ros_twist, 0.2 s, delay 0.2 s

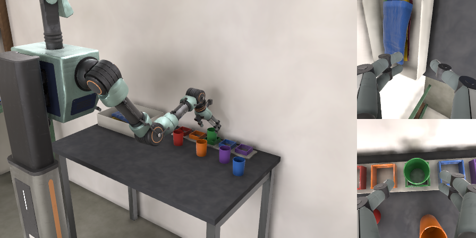R 681 -294 103, 53 0 -85, 0 -100 0, 76, tips 0 -47 146, 12 46 147, -12 46 146. L 467 250 168, 50 -5 -86, -87 0 -50, 46, tips 0 32 145, 12 -31 146, -12 -31 147. Base. Camera -750 -1200 844, 73 56 -38, 61 -79 -1

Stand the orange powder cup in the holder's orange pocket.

right_twist: {linear: {x: -0.005, y: 0.002, z: 0.013}, angular: {x: 0.00, y: 0.00, z: 0.00}}
right_gripper: {position: 0.076}
right_thumb: {thumb_x: 0.000, thumb_y: 0.000, thumb_z: 0.000}
right_index: {index_x: 0.000, index_y: 0.000, index_z: 0.000}
right_middle: {middle_x: 0.000, middle_y: 0.000, middle_z: 0.000}
left_twist: {linear: {x: 0.000, y: 0.000, z: 0.000}, angular: {x: 0.00, y: 0.00, z: 0.00}}
left_gripper: {position: 0.046}
left_thumb: {thumb_x: 0.000, thumb_y: 0.000, thumb_z: 0.000}
left_index: {index_x: 0.000, index_y: 0.000, index_z: 0.000}
left_middle: {middle_x: 0.000, middle_y: 0.000, middle_z: 0.000}
cmd_vel: {linear: {x: 0.000, y: 0.000}, angular: {z: 0.00}}
